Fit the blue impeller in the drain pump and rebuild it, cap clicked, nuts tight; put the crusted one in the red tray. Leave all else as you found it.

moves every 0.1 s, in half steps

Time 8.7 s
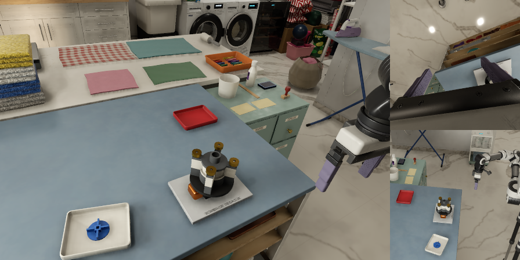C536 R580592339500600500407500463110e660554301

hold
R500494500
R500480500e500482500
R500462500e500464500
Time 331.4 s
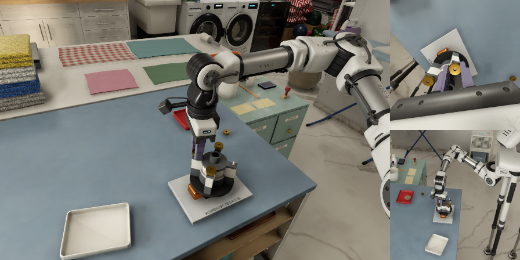C536 R507612376500600500486500599023e594548402

R500498500501622498500e498494499
R501498502501620498500
R500498500500620500500e498504501
R501498502502622499500e500502500
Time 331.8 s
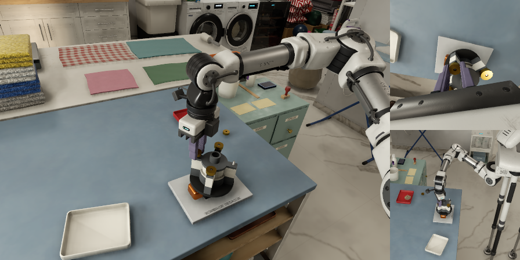C536 R507612376500600500565500576023e594547402

R501498502502622499500e500502500
R501498502502622499500e500500500
R501498502502622499500
R501498502501622498500e498500501
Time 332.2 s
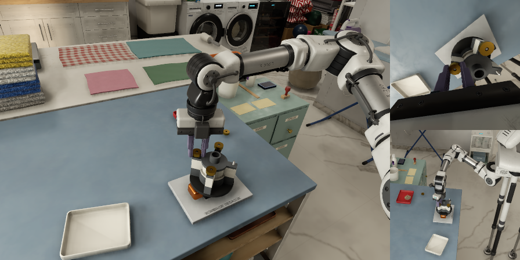C536 R507612376500600500600500500023e594547402

R501498502501622498500e498502501
R501498502499614498510
R501498502500574500500
hold
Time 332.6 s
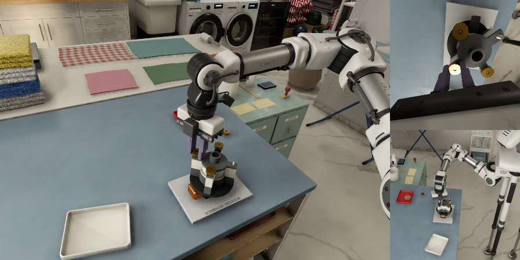C536 R507612376499600499574500433023e595546401

hold
R500500500499500498500
hold
hold
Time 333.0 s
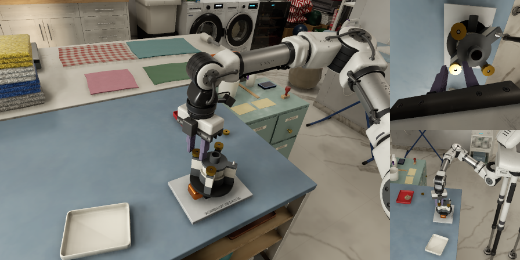C536 R507612376500600499573500431033e594546401

hold
R500500500500452500500
R500500500500406500500
R500500500500382500500
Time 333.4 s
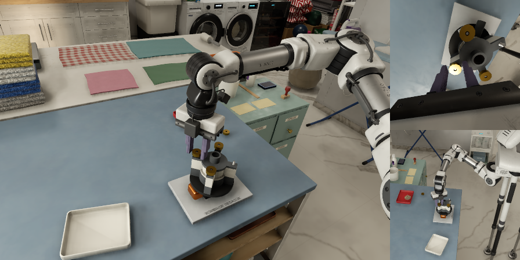C536 R507612376500600499590500457033e594548402

R500500500500380500500
R499500498501380502500e499538511
R499500498498380501500
R500500500500380500500
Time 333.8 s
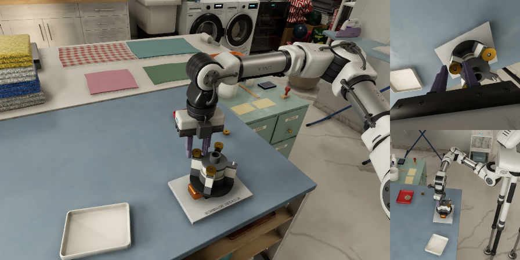C536 R507612376500600500592500539033e594555404

R500500500500380500500
R500502500500380500500
R500500500498380501500
R500500500498380501500
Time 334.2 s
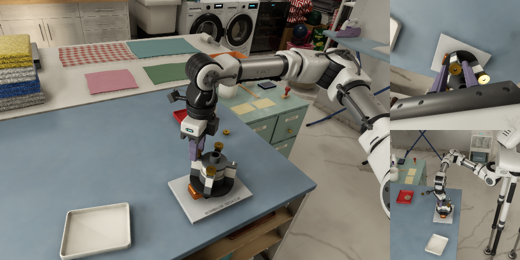C536 R507612376500600500532500595033e593560405

R500500500500380500500e497528505
R500500500500378500500
R500500500500378500500
R500500500498380501500
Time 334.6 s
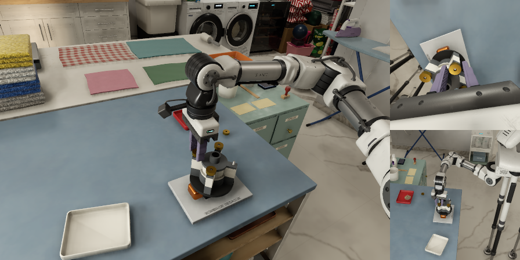C536 R507612376500600500450500586033e592565406

R500500500498380501500
R500500500500380500500
R500500500500380500500e500498500
R500500500500380500500e504486499
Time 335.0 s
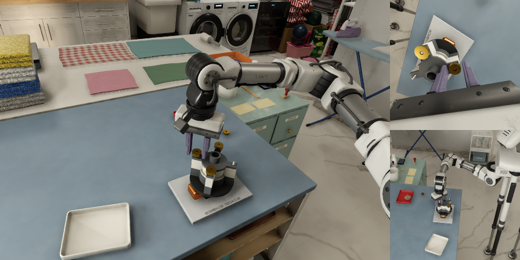C536 R507612376500600500402500520033e592568406

R500500500498380501500
R500500500498380501500
R500500500498380501500
R500502500500380500500e502492499
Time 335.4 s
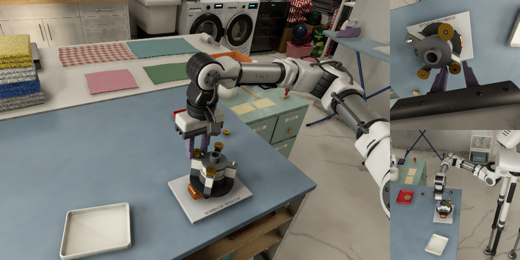C536 R507612376500600500420500440033e592569406

R500500500500380500500
R500500500500380500500e500496500
R500500500498386501467
R500500500500426500500
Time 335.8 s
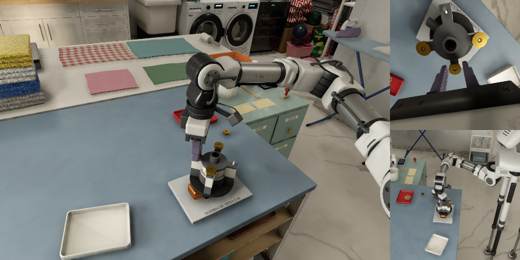C536 R507612376500600500491500400033e592568406

R500500500500470500500
hold
hold
hold
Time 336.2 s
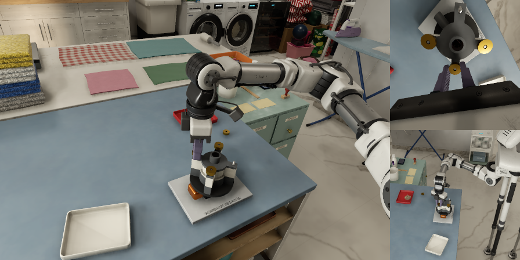C536 R507612376500600500504500400023e592568406

R500500500500508500500
R500500500500548500500
R500500500500590500500
R500500500502614499500
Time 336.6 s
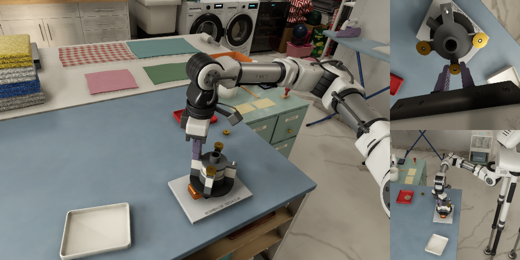C536 R507612376500600500473500404023e592567406

R500500500502620499500
R500500500502620499500
R500500500502620499500
R500500500502620499500
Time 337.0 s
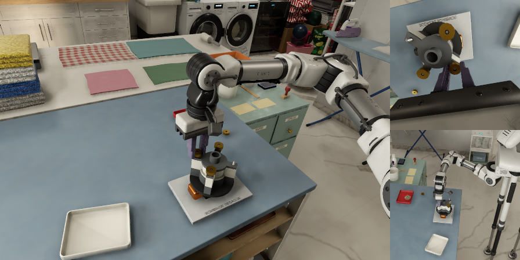C536 R507612376500600500415500447023e593562405

R500500500502620499500
R500500500502620499500
R500500500500622500500
R500500500500622500500
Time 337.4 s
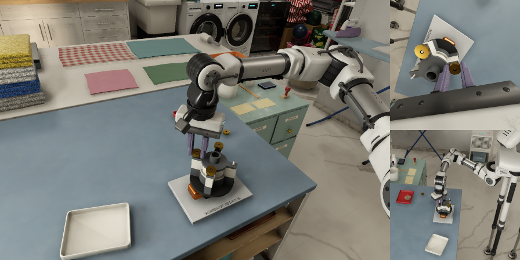C536 R507612376500600500408499538023e594557404

R500500500499620498500
R500500500499620498500
R500500500499620498500
R500500500499620498500
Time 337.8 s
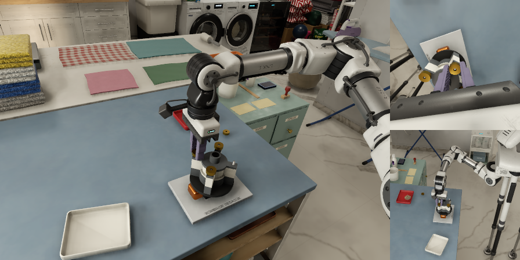C536 R507612376500600500467500595023e594551403

R500500500499620498500
R500500500501620498500e499492498
R501500502502622499500e498504501
R501500502500622500500
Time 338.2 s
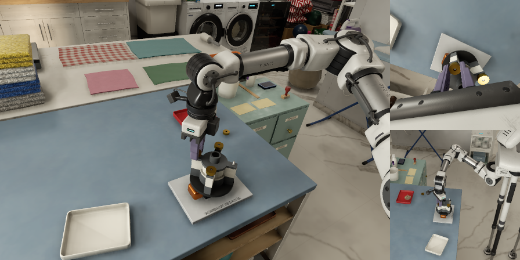C536 R507612376500600500549500587023e594548402

R500500500500620500500e498502501
R501500502502620499500
R500500500499620498500e499506502
R501500502499620498500e501506502
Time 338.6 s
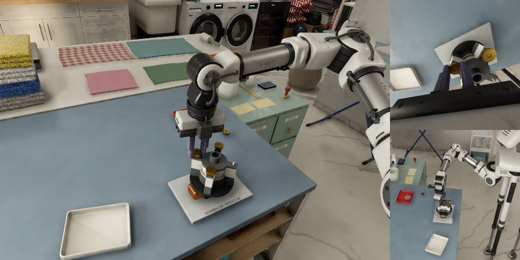C536 R507613376500600500598500521023e594547402

R501500502501620498500
R501500502501622498500e498478492
R501500502501614498510e498500501
R501500502499574498500
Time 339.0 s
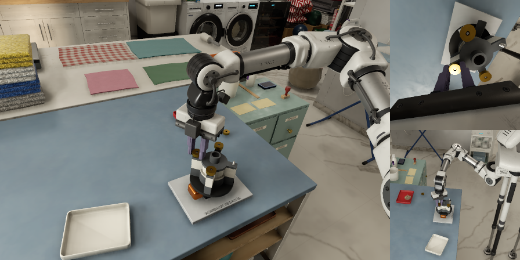C536 R507613376500600500581500442023e594546401

hold
hold
R500500500500500500500
hold
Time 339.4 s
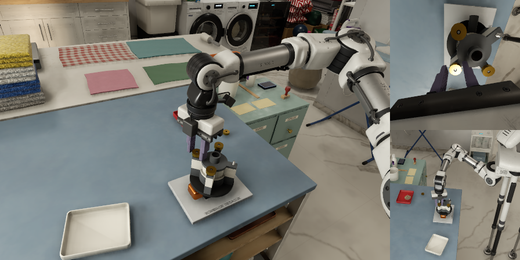C536 R507613376500600499573500431033e594547401

hold
hold
R500500500500456500500
R500500500500412500500e498530509
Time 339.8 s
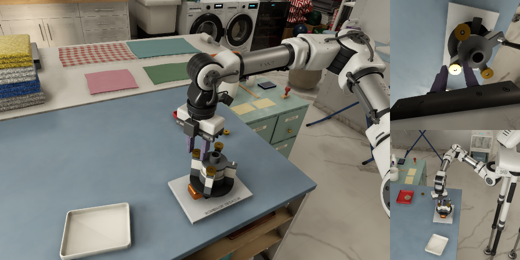C536 R507612376500600499585500447033e594547402

R500500500500390500500
R500500500500388500500
R500500500500388500500
R500500500500388500500
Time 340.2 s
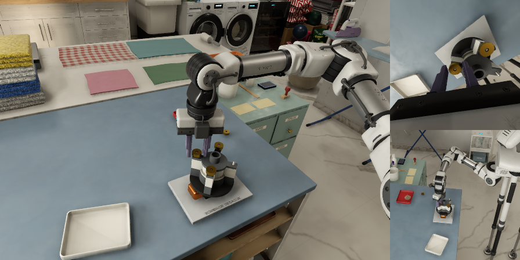C536 R507612376500600500598500522033e594554403

R500500500500390500500e496532507
R499500498500390500500
R500502500500388500500
R500500500500388500500
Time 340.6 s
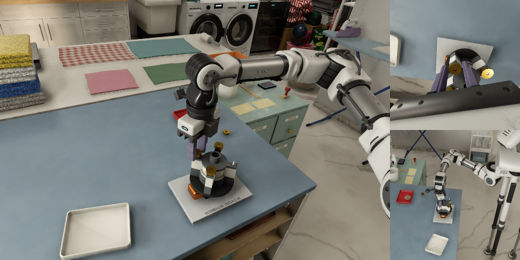C536 R507612376501600500562500579033e593559405

R500500500498388501500
R500500500498388501500
R500502500500388500500
R500500500501388502500e497526503
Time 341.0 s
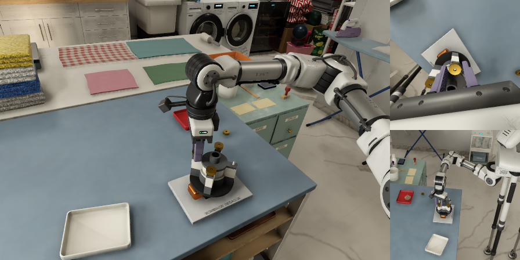C536 R507612376500600500488500599033e592563405

R500500500500388500500
R500500500498390501500
R500500500500390500500
R500500500500388500500
